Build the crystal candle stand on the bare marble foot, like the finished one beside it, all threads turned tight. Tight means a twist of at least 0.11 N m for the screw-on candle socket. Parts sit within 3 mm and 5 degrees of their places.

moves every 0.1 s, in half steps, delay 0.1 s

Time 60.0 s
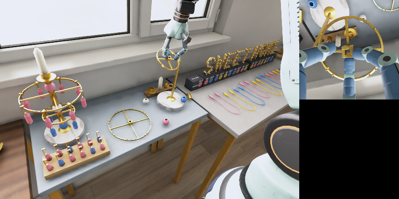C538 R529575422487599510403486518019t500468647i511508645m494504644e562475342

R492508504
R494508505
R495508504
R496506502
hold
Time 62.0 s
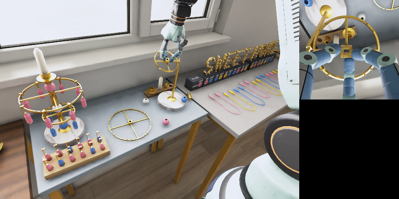C538 R527577423487599510403486518011t500478650i509506644m494504643e561476343

Rt500508498
Rt500507498
Rt500505499
Rt500503499
hold
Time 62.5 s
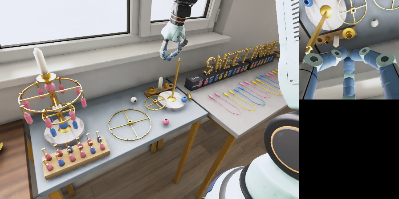C538 R527577423487599510403486518002t500489647i508505644m494504643e561476343

hold
hold
hold
hold
hold
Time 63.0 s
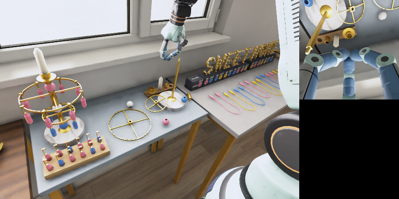C538 R527577423487599510403486518002t500490647i508505644m494504643e561476343

hold
hold
hold
hold
hold
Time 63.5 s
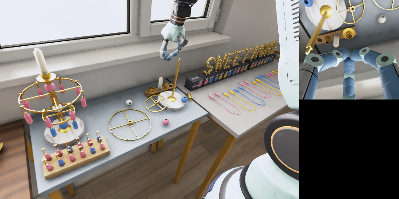C538 R527577423487599510403486518002t500490647i508505644m494504643e561476343

hold
hold
hold
hold
hold
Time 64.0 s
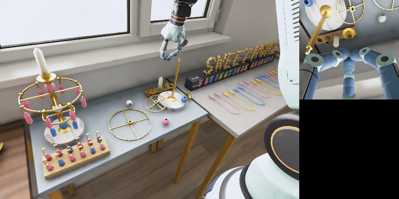C538 R527577423487599510403486518002t500490647i508505644m494504643e561476343

hold
hold
hold
hold
hold
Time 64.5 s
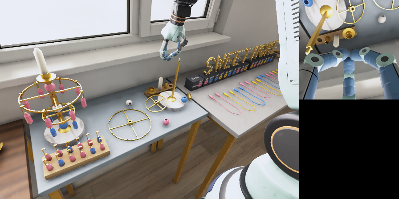C538 R527577423487599510403486518002t500490647i508505644m494504643e561476343

hold
hold
R511496498t500491500i508505503m490506503
R525490493t500480500i519511503m480512503
R548482487498502496500t500478500i523513503m476514503
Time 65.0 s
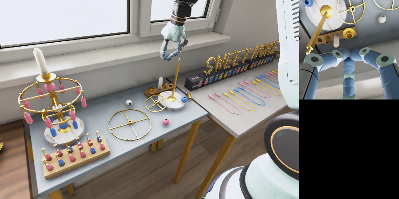C538 R529577422487599510403486518011t500486647i511507645m489506645e562475342

R569476484496504495500t500481500i517510501
R593480499496498495500
R604496518497492498500
R586544520496488502500
R553592512495486504500
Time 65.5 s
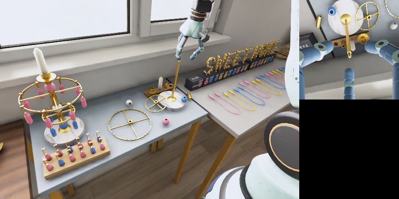C538 R551574423489599507402488516057t500463647i532519647m469518647e569474343

R530616502497486505500
R522622496498488506500
R522622493498488506500
R519618494498488506500
R516602494498490506500
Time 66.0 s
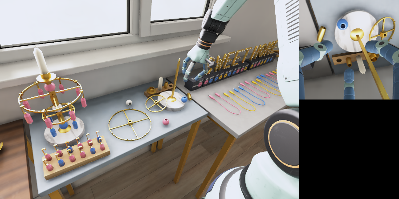C538 R558606422483598502402483504058t500463647i532519647m468518647e571486360

R513584495498492503500
R509558497499494502500
R506536499501496503500
R501518498
R500506500
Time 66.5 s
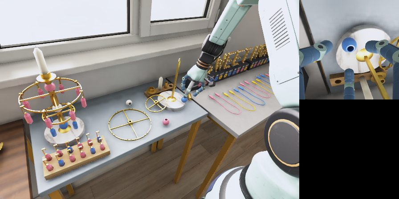C538 R561623422479598500402479498058t500463647i532519647m468518647e573495368

R500502500
hold
hold
hold
R497508501t500506500i495497500m505497500
R493518503
